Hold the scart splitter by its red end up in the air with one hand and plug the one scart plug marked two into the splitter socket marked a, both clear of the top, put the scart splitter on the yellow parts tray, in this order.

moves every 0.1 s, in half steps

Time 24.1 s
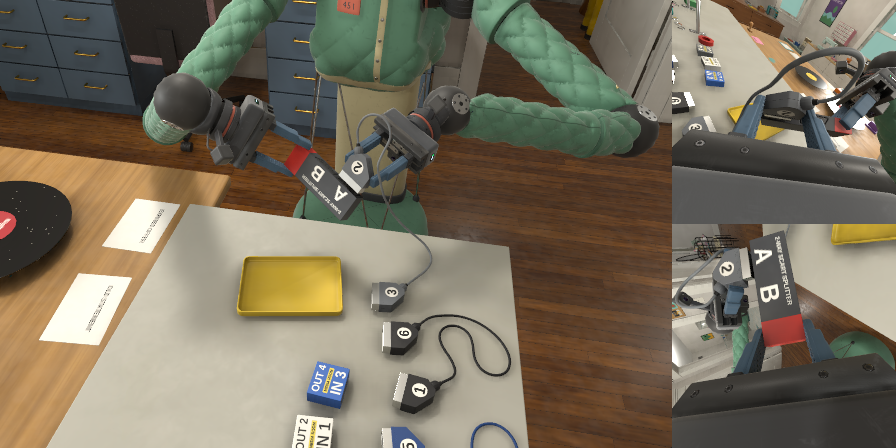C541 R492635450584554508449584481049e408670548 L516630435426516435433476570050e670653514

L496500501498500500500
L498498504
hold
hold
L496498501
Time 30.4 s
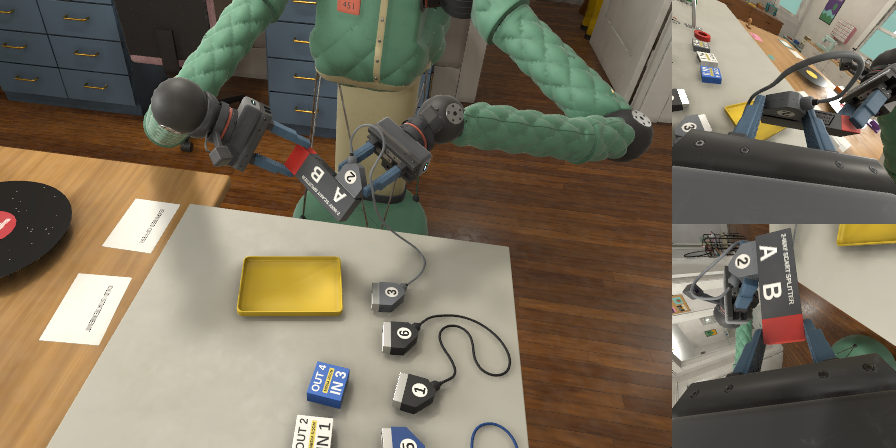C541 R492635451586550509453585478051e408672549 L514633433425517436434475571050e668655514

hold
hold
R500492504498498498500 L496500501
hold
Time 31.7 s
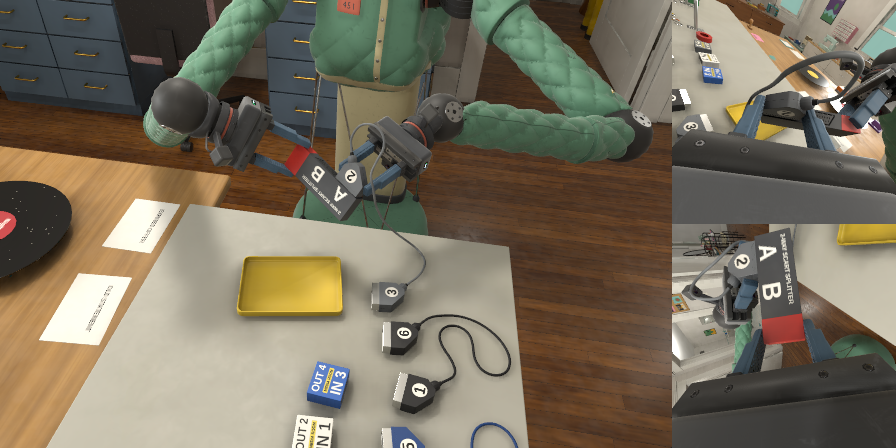C541 R492635451586550509453585478050e408672549 L514633434426517435433477570050e668655514

R498494504498498498500
hold
hold
hold
L498498502500500498520
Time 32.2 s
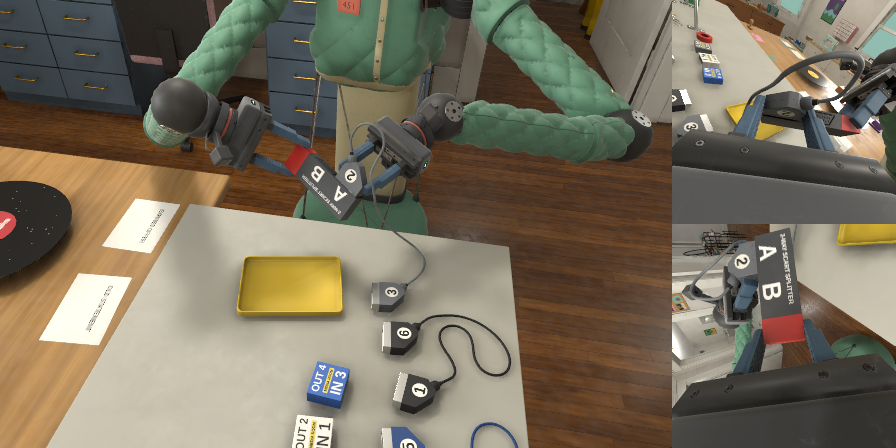C541 R491635451586550509453585478050e408672549 L514633434426517435433477570050e668655514

hold
hold
L498498502500500500500
hold
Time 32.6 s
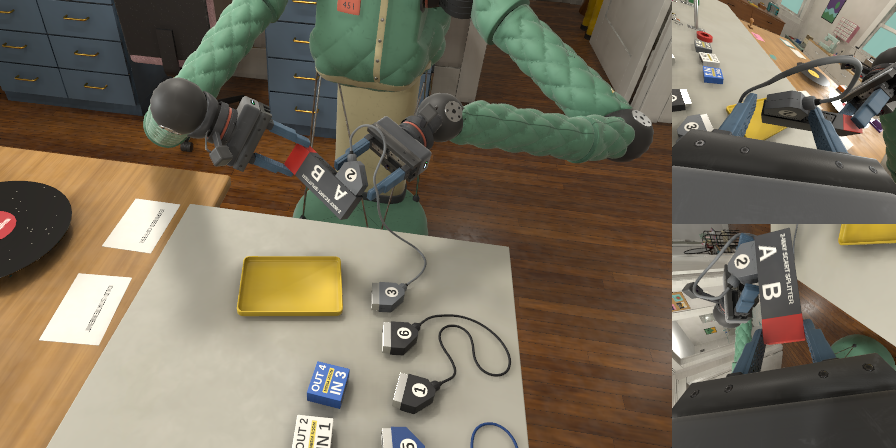C541 R491635451586549510454586477050e409672549 L514633434426518435433477570070e668655513

hold
L510492513
L529488530
L551484545
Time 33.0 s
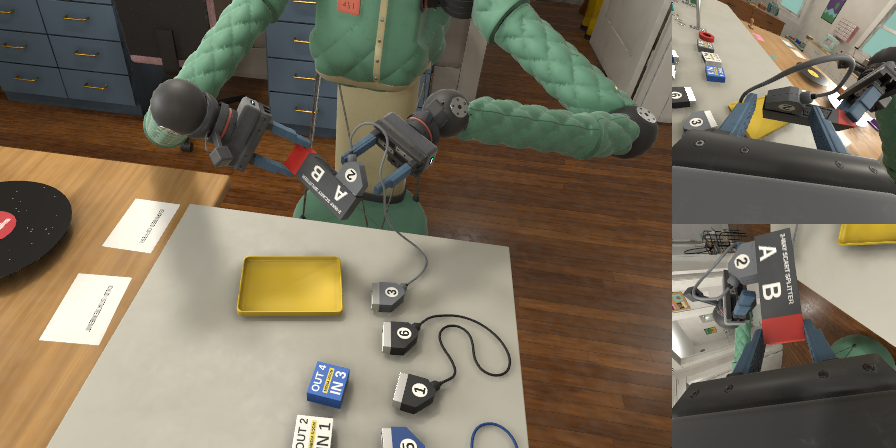C541 R491635451586549510454586477050e409672548 L518632437426518435432477570070e671654516

L568480553
R497496494496498500500 L574478552
R491498477490492501500 L571478543
R484502464484488502500e526478471 L560482534
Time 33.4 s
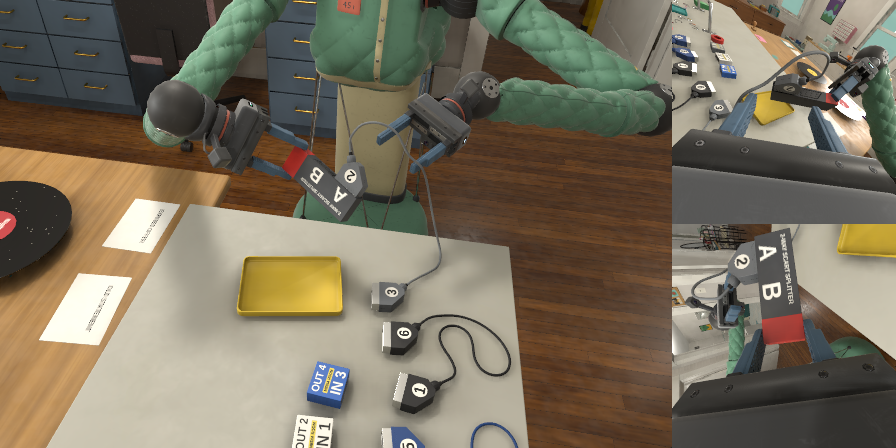C541 R491635449586550510454585473050e409670547 L532629446426517435432477570070e687647527

R479506455477484503500 L549484528
R480508453473480503500 L532488522
R479506455473478505500 L513492512
R481510457471478504500
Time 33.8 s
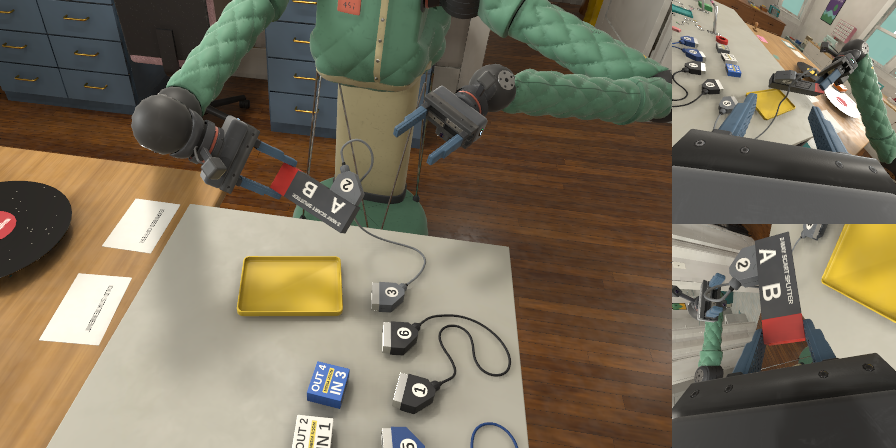C541 R486637437582555514458575449050e413663541 L539627450426518435432477570070e694641533

R483510462471478504500
R482512464471478504500
R484512464469478504500
R486514466471478504500 L500496504
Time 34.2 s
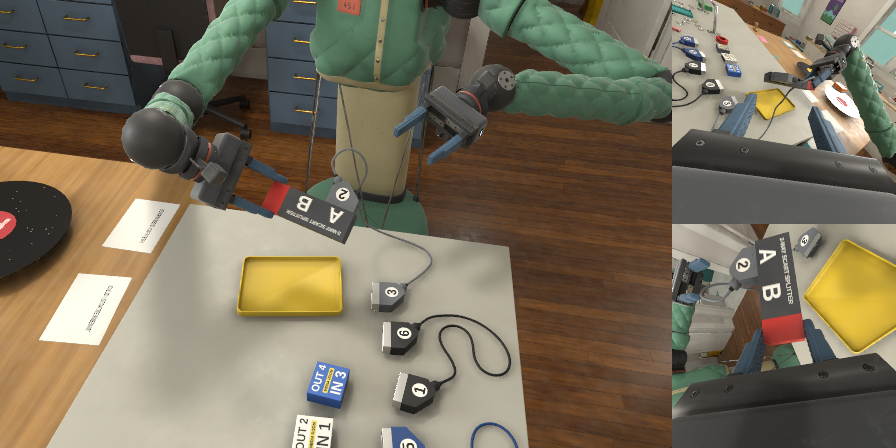C541 R483641429578561515466560428050e417656536 L540627450426518435432477570070e694641534

R486516468471478504500
R484516468471478504500
R484518470471478504500
R488520470471478504500
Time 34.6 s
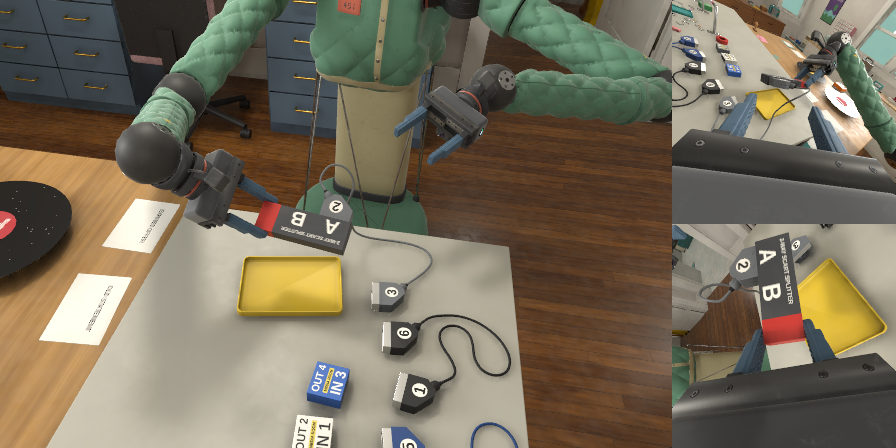C541 R479646421572568514478542412050e419650532 L540627450426518435433477570070e694641534

R488520470469478504500
R487522472471478502500
R485524472471478502500
R487526472471478504500
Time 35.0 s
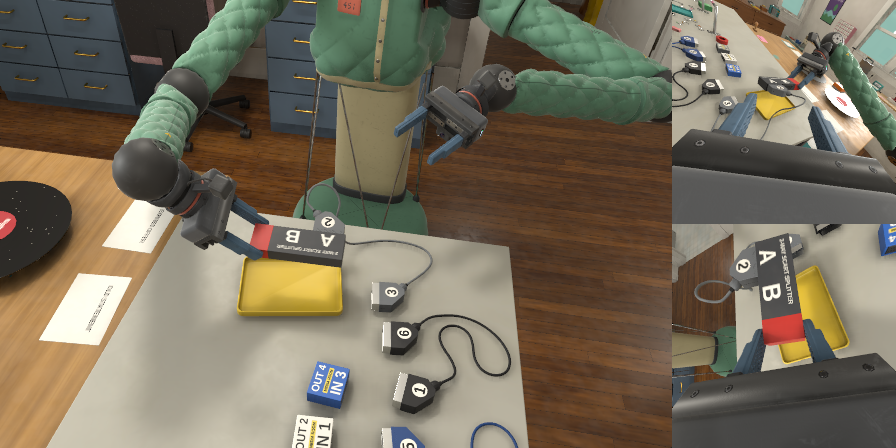C541 R477652414568572511493522403050e422646530 L540627450426518435432477570070e694641534

R487530474471478504500
R489536476473480505500
R491538479475482503500
R494534485482488502500
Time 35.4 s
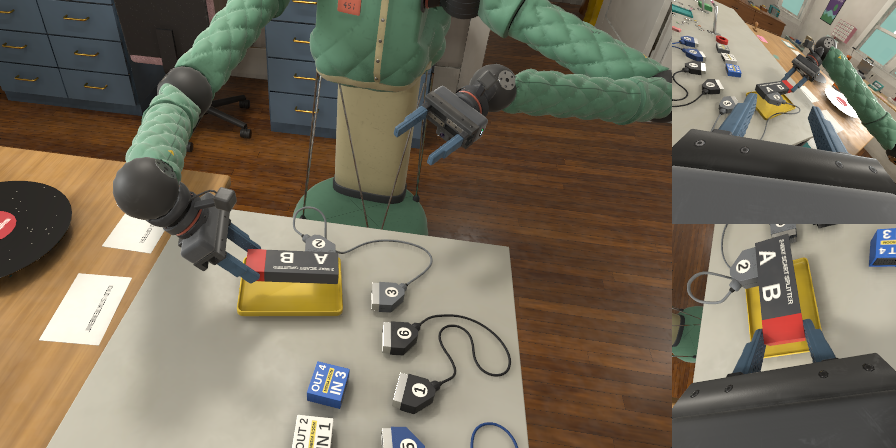C541 R475660409564576507507503400050e424644528 L540627450426518435432477570070e694641534

R495534489490494501500
R495530493e534502488
R496526500
R500518502
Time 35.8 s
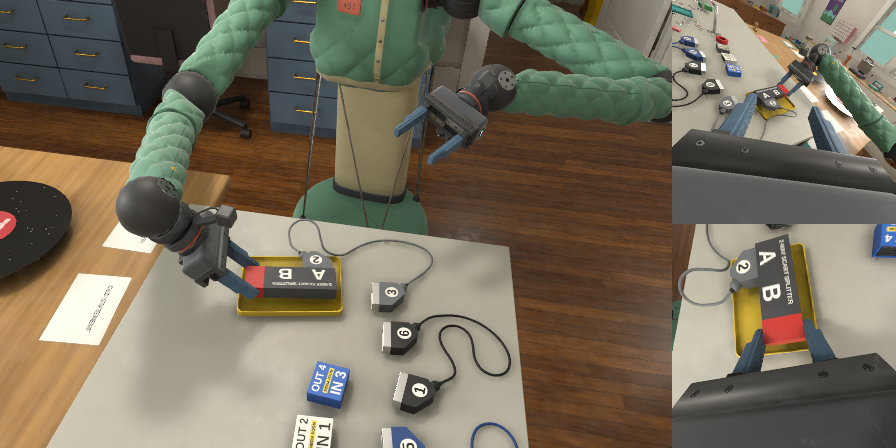C541 R474667407564577506508501400050e426647528 L540627450426518435433477570070e694641534

hold
hold
hold
hold
R497502506
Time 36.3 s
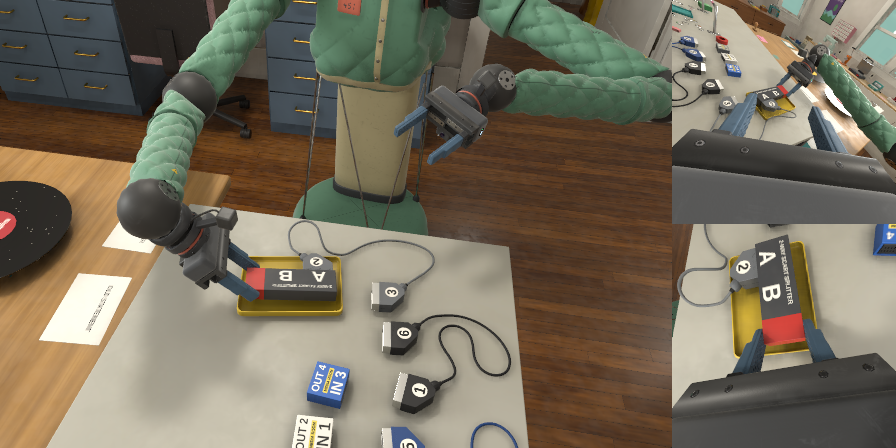C541 R474668407564577506508501400050e426647528 L540627450426518435433477570070e694641534

R495510507
R495514505
R498510504
R500508504
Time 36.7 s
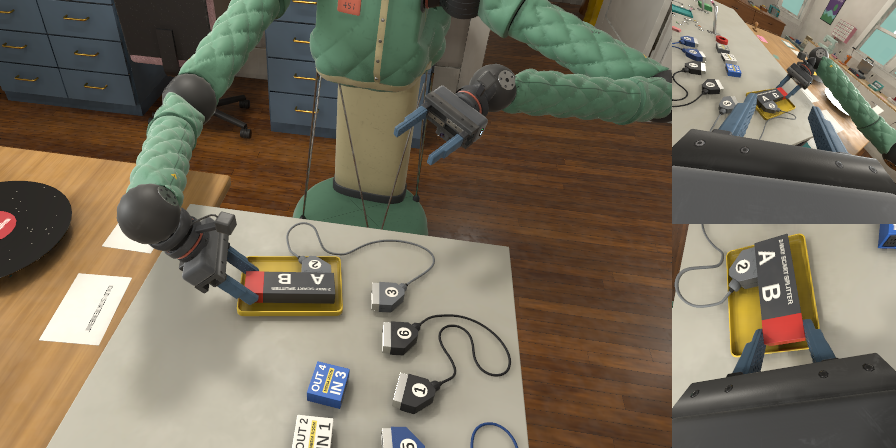C541 R474671407564577506508501400050e426649529 L540627450426518435433477570070e694641534

R500506504
hold
R500500504500498502500
hold
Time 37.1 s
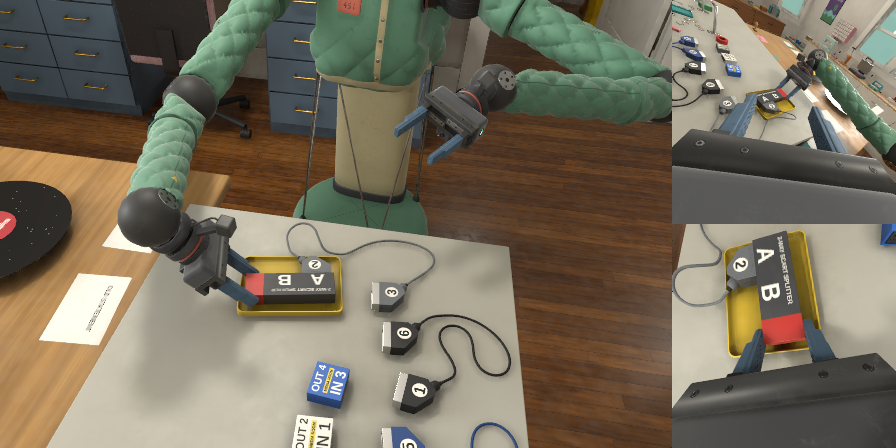C541 R474672407564577506509501400050e426649529 L540627450426518435433477570070e694641534

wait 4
R500498504
hold
hold
hold
R500498504500500502511
hold
hold
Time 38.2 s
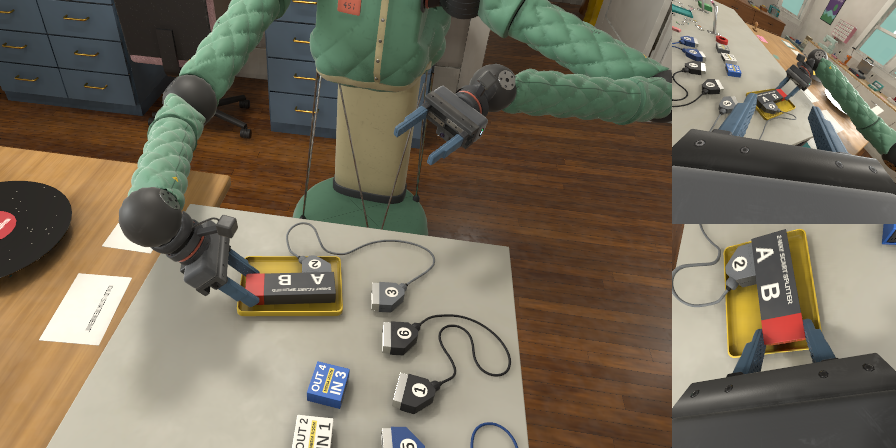C541 R474672407564577506509500400053e426649529 L540627450426518435433477570070e694641534

hold
hold
hold
R498486504
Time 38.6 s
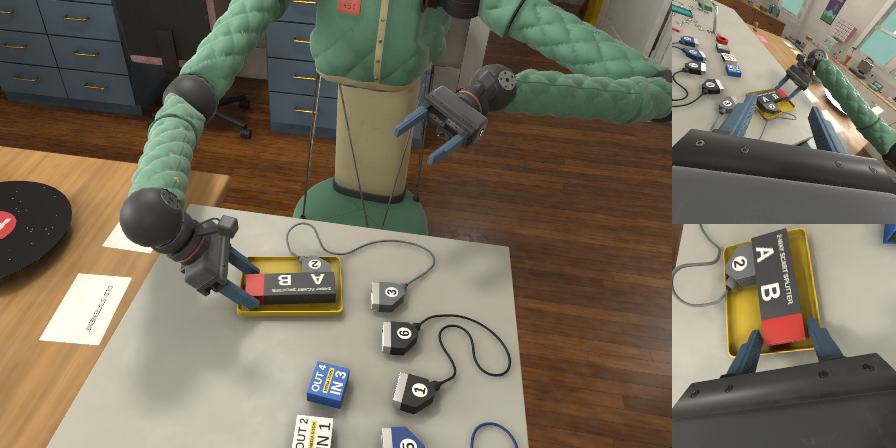C541 R474672407563577506509501400061e426649529 L540627450426518435433477570070e694641534

R495468505
R491448509
R488434517
R485426526
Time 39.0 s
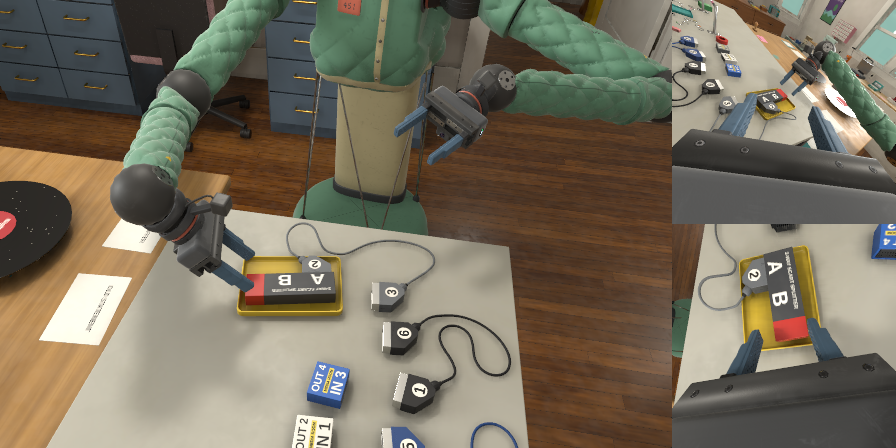C541 R472661410563577506509501400061e423646530 L540627450426518435433477570070e694641534

R481424536
R479428538
R481438536
R484448530
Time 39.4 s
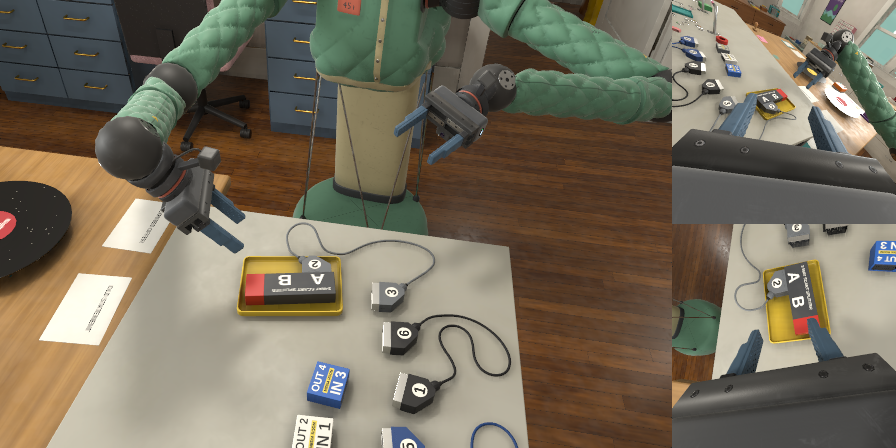C541 R468647417563577506508500400061e415644533 L540627450426518435433477570070e694641534

R489456525e500492496
R494468517
R497484508
R498494504
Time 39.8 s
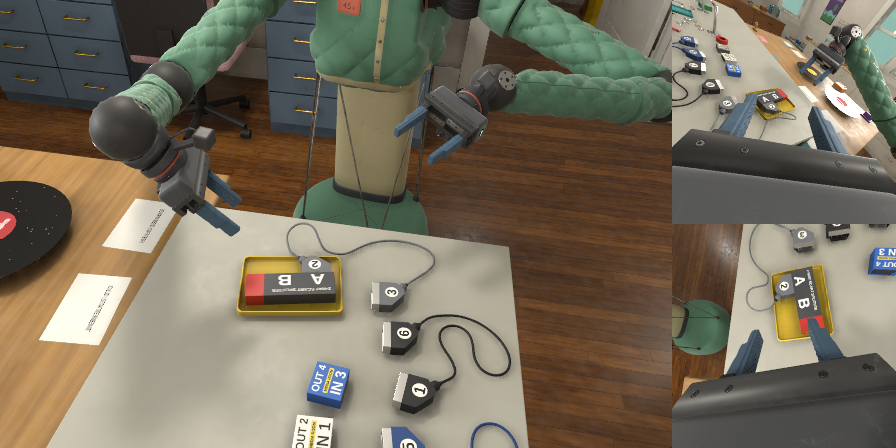C541 R467642419563577506509501400061e413644533 L540627450426518435433477570070e694641534

hold
hold
hold
hold
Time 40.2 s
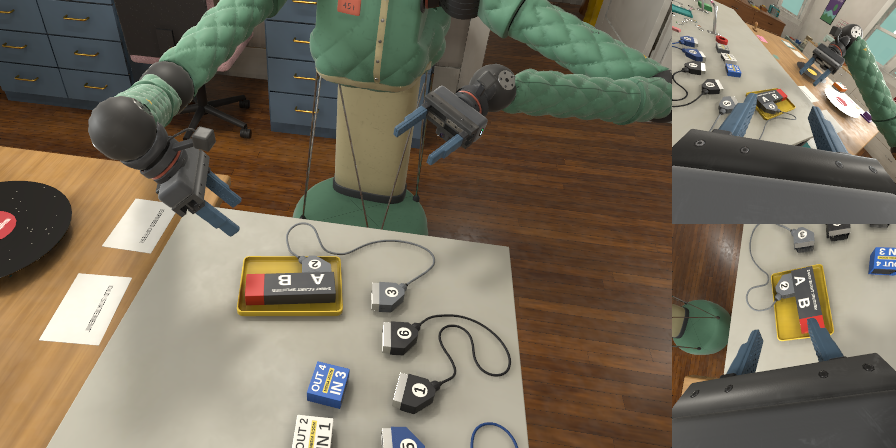C541 R467642419563577506509501400061e413644533 L540627450426518435433477570070e694641534

hold
hold
